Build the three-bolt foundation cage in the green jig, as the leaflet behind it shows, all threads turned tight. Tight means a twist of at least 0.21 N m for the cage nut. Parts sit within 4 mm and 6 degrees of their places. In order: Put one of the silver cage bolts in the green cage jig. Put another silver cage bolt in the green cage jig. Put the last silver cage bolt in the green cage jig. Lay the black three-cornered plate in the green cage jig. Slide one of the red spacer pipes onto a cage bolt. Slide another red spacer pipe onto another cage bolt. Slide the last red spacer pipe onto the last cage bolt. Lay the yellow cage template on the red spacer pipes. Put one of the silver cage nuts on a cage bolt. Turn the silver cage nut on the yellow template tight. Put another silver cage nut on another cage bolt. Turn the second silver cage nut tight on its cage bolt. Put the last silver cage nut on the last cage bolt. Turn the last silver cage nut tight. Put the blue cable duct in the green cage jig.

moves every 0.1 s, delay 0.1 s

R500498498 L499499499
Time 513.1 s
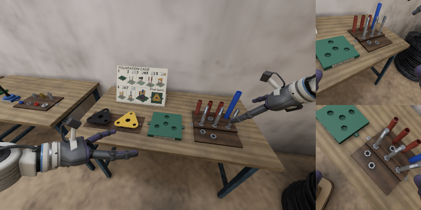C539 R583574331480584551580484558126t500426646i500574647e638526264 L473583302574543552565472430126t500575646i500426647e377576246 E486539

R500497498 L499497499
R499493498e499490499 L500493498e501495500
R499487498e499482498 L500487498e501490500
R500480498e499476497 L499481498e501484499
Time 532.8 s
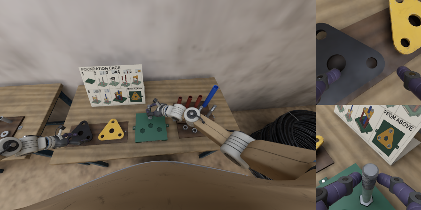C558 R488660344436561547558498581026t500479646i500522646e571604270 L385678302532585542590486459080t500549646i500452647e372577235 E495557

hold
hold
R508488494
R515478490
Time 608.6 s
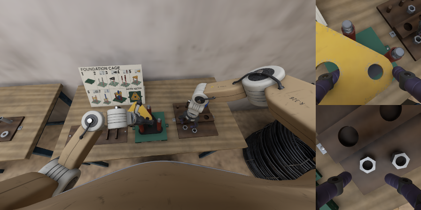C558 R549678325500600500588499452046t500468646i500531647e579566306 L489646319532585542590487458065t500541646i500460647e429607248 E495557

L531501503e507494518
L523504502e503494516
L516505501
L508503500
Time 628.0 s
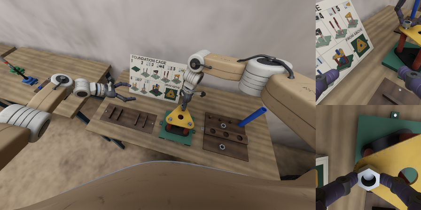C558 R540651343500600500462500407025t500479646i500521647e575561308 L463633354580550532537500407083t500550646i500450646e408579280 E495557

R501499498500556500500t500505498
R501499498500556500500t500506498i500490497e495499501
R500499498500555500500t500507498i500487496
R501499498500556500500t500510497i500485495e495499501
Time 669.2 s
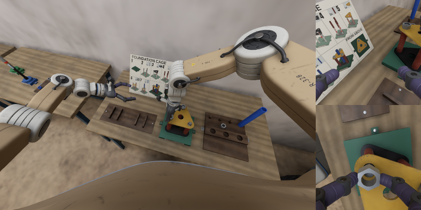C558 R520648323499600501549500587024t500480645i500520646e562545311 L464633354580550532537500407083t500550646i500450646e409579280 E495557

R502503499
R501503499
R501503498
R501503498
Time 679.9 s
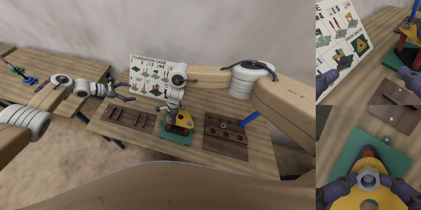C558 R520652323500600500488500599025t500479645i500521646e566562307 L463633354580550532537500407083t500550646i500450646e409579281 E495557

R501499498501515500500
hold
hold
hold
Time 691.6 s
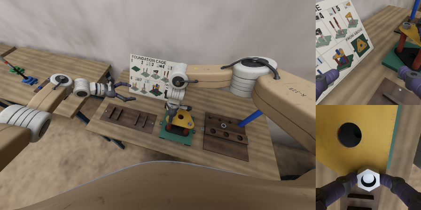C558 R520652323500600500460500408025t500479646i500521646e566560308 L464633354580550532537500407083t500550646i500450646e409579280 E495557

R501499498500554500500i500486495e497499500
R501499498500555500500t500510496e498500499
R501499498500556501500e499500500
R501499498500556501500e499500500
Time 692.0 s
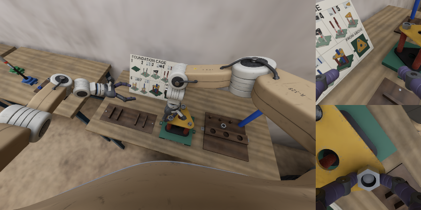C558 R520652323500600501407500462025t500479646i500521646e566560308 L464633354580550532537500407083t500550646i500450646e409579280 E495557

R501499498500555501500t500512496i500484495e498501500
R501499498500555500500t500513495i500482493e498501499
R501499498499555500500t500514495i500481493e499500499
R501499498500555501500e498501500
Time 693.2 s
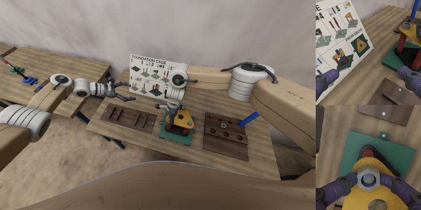C558 R520653323500600500507500600024t500480645i500521646e566564307 L463632354580550532537500407083t500550646i500450646e409579281 E495557

hold
R501498499501492500500t500509497i500486496
R500498499501482500500t500503499i500495499
R500498499500467500500t500499500i500501500
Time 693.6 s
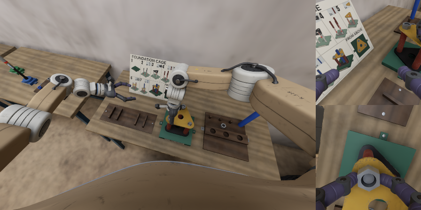C558 R520652323500600501496499600025t500479646i500521646e567563307 L463632354580550532537500407083t500550646i500450646e409579281 E495557

R500498498500454499500t500497500i500503500
R501499498500446499500t500496500i500505500
R501498499500445500500e495486504
R501498499500444500500
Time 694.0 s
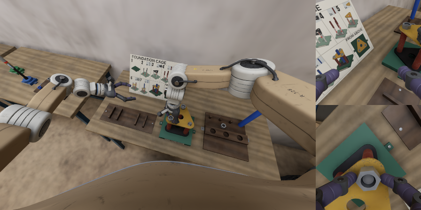C558 R520652323500600500432500573034t500474646i500525646e565559308 L464633354580550532537500407083t500550646i500450646e409579280 E495557

R501498499500445500500
R501499498500444500500t500499500
R502499498500444500500i500501500
R502498499500446499500t500498500e492486502
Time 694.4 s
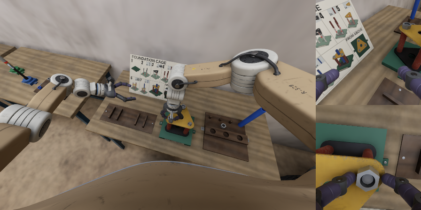C558 R520653323500600501400500503036t500473646i500526646e564555309 L464633354580550532537500407083t500550646i500450646e409579281 E495557

R501498499500445499500
R500498498500445500500
R501499498500445500500
R501499499500445500500
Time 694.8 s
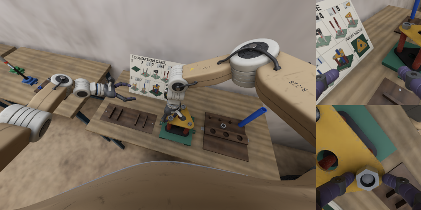C558 R520653323500600501427501431038t500472646i500527646e561550310 L464633354580550532537500407083t500550646i500450646e409579281 E495557

R501499499500446499500e488487500
R502498499500446499500e492492500
R502498498500445500500
R502498498499445500500e499500500
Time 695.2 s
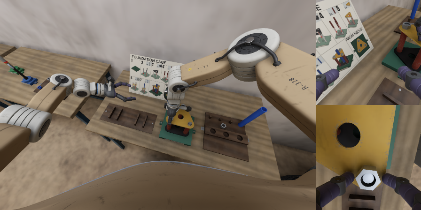C558 R520652323500600501496501400038t500472646i500527646e559545310 L464633354580550532537500407083t500550646i500450646e409579280 E495557

R501499499500444500500e498502500
R501499499500446500500e499504500
R501499499500446500500e501502499
R501499498500446500500
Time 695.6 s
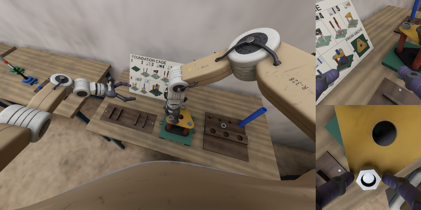C558 R520652323500600500561500421038t500472646i500527646e559545310 L463633354580550532537500407083t500550646i500450646e409579280 E495557

R501498498500445500500e497499500
R501498499500445500500e499502500
R502499499500445500500e500503500
R502499499500444500500e498501500
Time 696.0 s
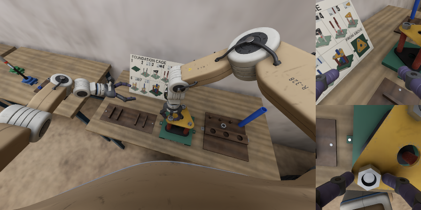C558 R520652323500600500599500486038t500472646i500527646e559545310 L464633354580550532537500407083t500550646i500450646e409579281 E495557

R501499499500446500500t500506500i500494500e501502499
R501498499500457500500t500502500i500496500
R501498499500472500500t500512497i500483495
R501499498500485500500t500505500i500495500
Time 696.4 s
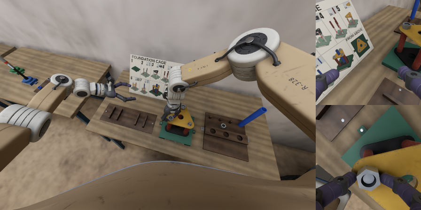C558 R520653323501600500584499554028t500477645i500522646e558545310 L464633354580550532537500407083t500550646i500450646e409579281 E495557

Rt500501501i500501501
Rt500509497i500485495
Rt500520491i500468485
Rt500527486i500458476
Rt500526487i500460477
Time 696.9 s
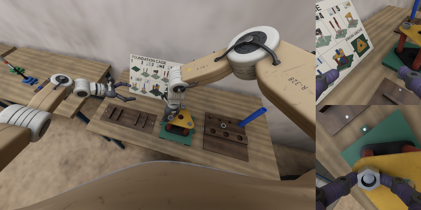C558 R520653323500600500581500558024t500480645i500520646e558545310 L464633354580550532537500407083t500550646i500450646e409579280 E495557

Rt500527487i500459477
R502498498
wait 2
R502498499500508500500
R501498499500518500500
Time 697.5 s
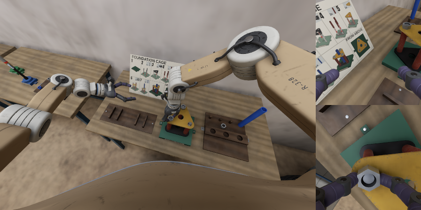C558 R520653323501600500582499557023t500480645i500520646e558545310 L464633354580550532537500407083t500550646i500450646e409579280 E495557

R501498499500532500500
R501498498500545501500
R502498498500552501500
R502498499500553500500
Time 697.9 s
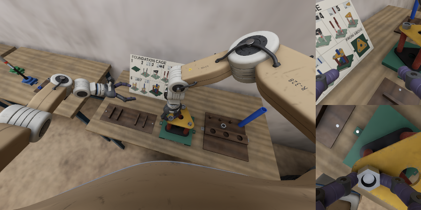C558 R520653323500600500599500510023t500480645i500520646e561549310 L463633354580550532537500407083t500550646i500450646e409579280 E495557

R502498498500553500500
R501498498500553500500
R501498498500553500500
R501498498500553500500
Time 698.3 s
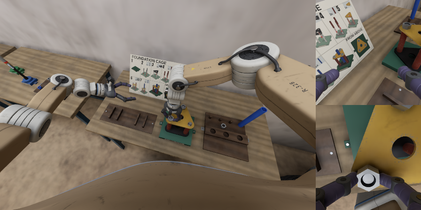C558 R520653323500600500579500439023t500480645i500520646e564554309 L464633354580550532537500407083t500550646i500450646e409579280 E495557

R501498498500553500500
R502498498500553500500
R502498498500553500500
R502498498500552500500
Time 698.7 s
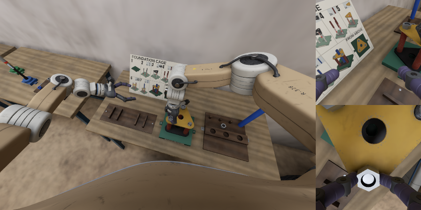C558 R520653323500600500524500403023t500480645i500520646e565558308 L464633354580550532537500407083t500550646i500450646e409579280 E495557

R502498498500553500500e499503499
R502498498500553500500e498498501
R501498498500552500500e497497501
R501498498500553500500e498498500
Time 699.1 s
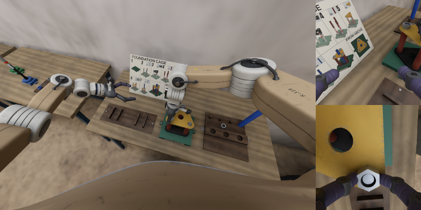C558 R520653323500600500443500418023t500480645i500520646e566560308 L464633354580550532537500407083t500550646i500450646e409579280 E495557

R501498498500552500500
R501498498500553500500e498500500
R502498498500553500500
R501498498500552500500e498498500
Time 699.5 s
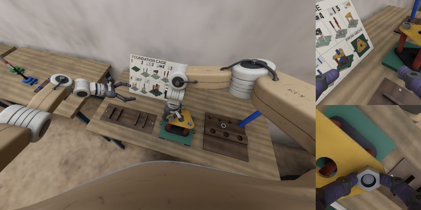C558 R520653323500600500402500478023t500480645i500520646e566561307 L464632354580550532537500407083t500550646i500450646e409579280 E495557

R501498498500546500500
R501498498500538500500e497495501
R501498498500527501500
R501497498500519500500
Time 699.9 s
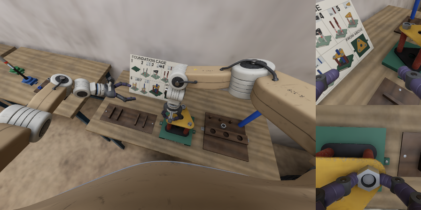C558 R520653323500600500406500534023t500480645i500520646e566561307 L464633354580550532537500407083t500550646i500450646e409579280 E495557

R501497498500515500500
R501498498500514500500
R501498498500514500500e499498500
R501497498500515500500
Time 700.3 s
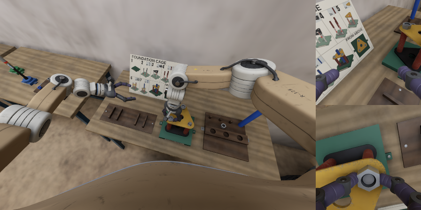C558 R520653323500600500418500558023t500480645i500520646e566561307 L464633354580550532537500407083t500550646i500450646e409579280 E495557

R501497498500515500500e498496501
R501498498500515500500
R501497498500514500500
R501497498500514500500
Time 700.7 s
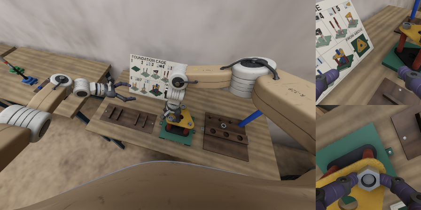C558 R520653323500600500432500574023t500480645i500520646e566561307 L464632354580550532537500407083t500550646i500450646e409579280 E495557

R501498498500515500500e498498500
R501497498500515500500
R501497498500515500500
R501498498500515500500e499499500
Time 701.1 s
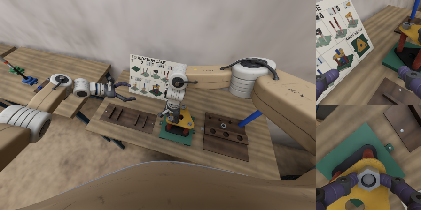C558 R520653323500600500448500586023t500480645i500520646e566561307 L463633354580550532537500407083t500550646i500450646e409579280 E495557

R501497498500511500500
R501497498500508500500
R501497499500506500500
R501497499500506500500
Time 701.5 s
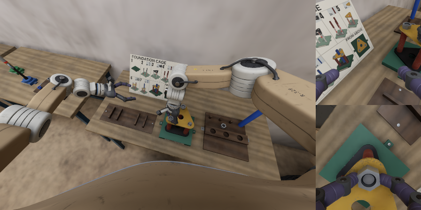C558 R520653323500600500461500592023t500480645i500520646e566560307 L464632354580550532537500407083t500550646i500450646e409579280 E495557

R501497498500506500500
R501497498500506500500
R501498498500506501500
R501497499500506501500
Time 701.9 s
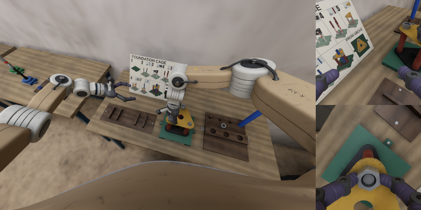C558 R520653323500600500466500594024t500480645i500520646e566561307 L463632354580550532537500407083t500550646i500450646e409579280 E495557

R501497498500507500500
R501499498500498500500
hold
hold
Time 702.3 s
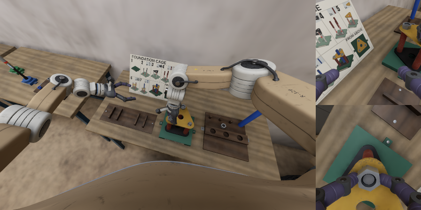C558 R520653323499600500467499594023t500480645i500520646e566561307 L463632354580550532537500407083t500550646i500450646e409579280 E495557

hold
hold
R501498498500505500500
R501498498500510500500
R501498498500511500500
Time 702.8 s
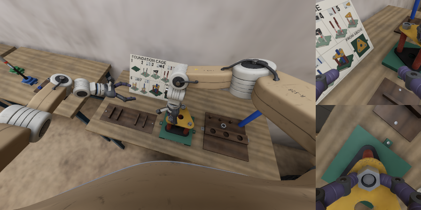C558 R520653323499600500470499595023t500480645i500520646e567562307 L464632354580550532537500407083t500550646i500450646e409579280 E495557

R501497499500511499500
R501497499500510499500
R501497498500509500500
hold
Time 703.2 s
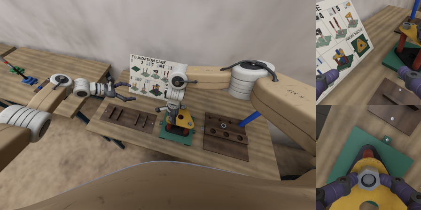C558 R520653323500600500482500598024t500480645i500520646e566562307 L464632354580550532537500407083t500550646i500450646e409579280 E495557

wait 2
Rt500521491i500467483
Rt500507498i500488496
Rt500499500i500501500
Rt500497500i500503500
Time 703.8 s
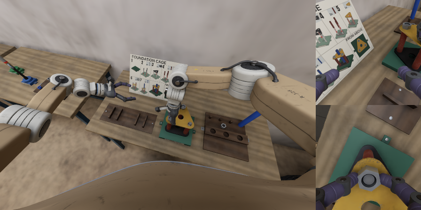C558 R520653323500600500484500599026t500479645i500522647e566562307 L464632354580550532537500407083t500550646i500450646e409579280 E495557

Rt500495500i500504500
Rt500493500i500505500
Rt500495501i500505500
R501499499i500502500
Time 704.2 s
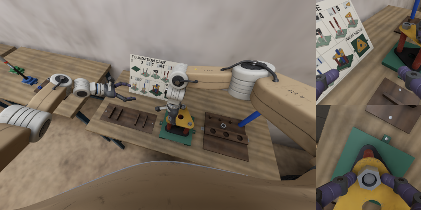C558 R520652323500600500486500599035t500474646i500526647e566562307 L463632354580550532537500407083t500550646i500450646e409579280 E495557

hold
hold
R502486499e500489504
R505475499500499500500t500497500i500503500e504479507
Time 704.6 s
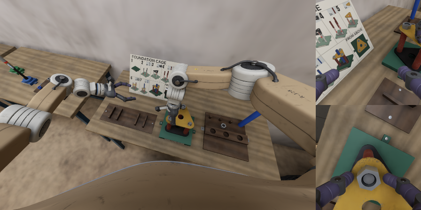C558 R520652323500600500486500599040t500471646i500528647e566562307 L464632354580550532537500407083t500550646i500450646e409579280 E495557

R517477500500493500500e516477507
R532486500500486500500e527479506
R547494500500479500500e541484502
R556497501499475500500e546487498
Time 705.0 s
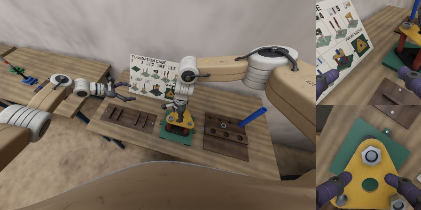C558 R532644324500600501468499595046t500469646i500531647e578552310 L464632354580550532537500407083t500550646i500450646e409579280 E495557

R560498502499473500500
R560499502499473500500
R559500501499473500500
R558501501500473499500
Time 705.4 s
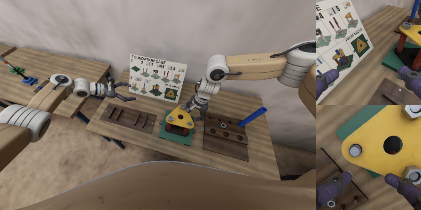C558 R556645325499600500435500576046t500468646i500531647e598548306 L463632354580550532537500407083t500550646i500450646e408579280 E495557

R558505501500473499500
R557511502500474500500
R557516502500474500500
R554520501500475500500
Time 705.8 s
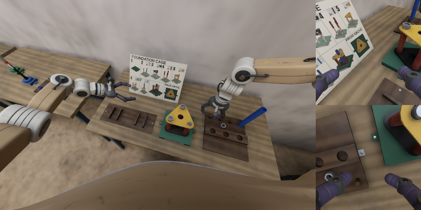C558 R579649326499600500411500546046t500468646i500531647e613547298 L463632354580550532537500407083t500550646i500450646e408579281 E495557

R553522501500475499500
R553523501501475499500
R551523502501476500500
R550522502501477500500
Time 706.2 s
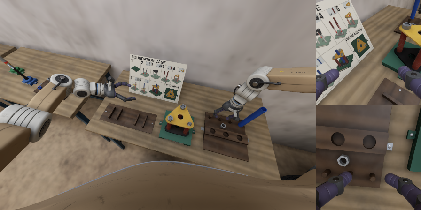C558 R599658327500600500401500517046t500468646i500531647e618550293 L463632354580550532537500407083t500550646i500450646e408579281 E495557

R541517501501480499500
R529511500501485499500
R515505499
R505501499
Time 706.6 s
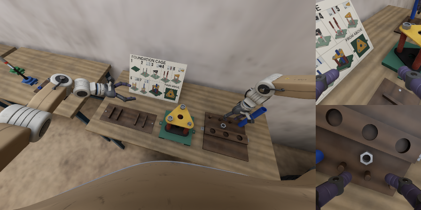C558 R614665328500600500400500492046t500468646i500531647e620553291 L463632354580550532537500407083t500550646i500450646e408579281 E495557

hold
hold
R498498498500499500500
hold
R499500499500500500500e498506501 L499500497
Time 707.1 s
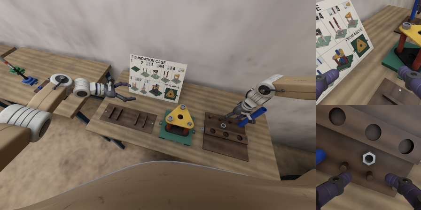C558 R615666328500600500400500491046t500468646i500531647e620554291 L463632354580550532537500407083t500550646i500450646e408579281 E495557

R499507499e501519496 L499507497e503507503
R499516498e502533492 L499516497e504515504
R499521498e501539492 L500521498e505518505
R499523499e500539493 L500522498e504520504
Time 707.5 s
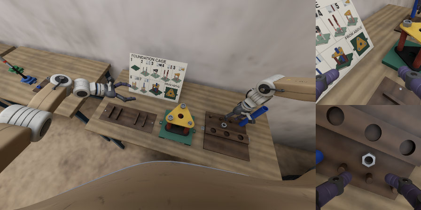C558 R615666328500600500400500491046t500468646i500531647e621560288 L463633354580550532537500407083t500550646i500450646e409580281 E495557

R500518499e500535494 L500518498e503520502
R499510499e500525495 L500510497e502513502
R499502498e498514497 Le502503502
hold
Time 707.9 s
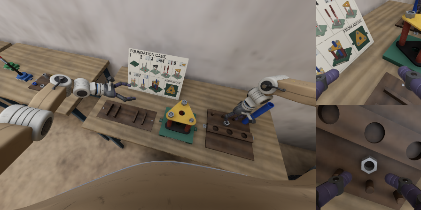C558 R615665328500600500400500491046t500468646i500531647e622563285 L463632354580550532537500407083t500550646i500450646e409579281 E495557

hold
hold
hold
R498508499
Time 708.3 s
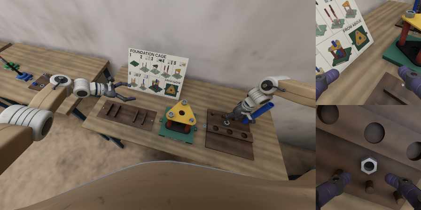C558 R615666328500600500400500491046t500468646i500531647e622564285 L463632354580550532537500407083t500550646i500450646e409579281 E495557

R498517500
R499521500
R499519499501500499500
R498515499
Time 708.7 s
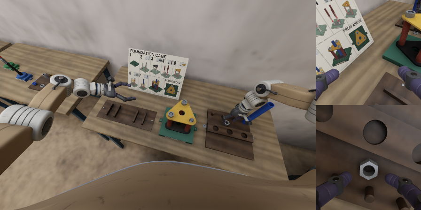C558 R615674329500600500400500491046t500468646i500531647e617569287 L463632354580550532537500407083t500550646i500450646e409579281 E495557

R498511499
R499510498
R499508499
R499504499
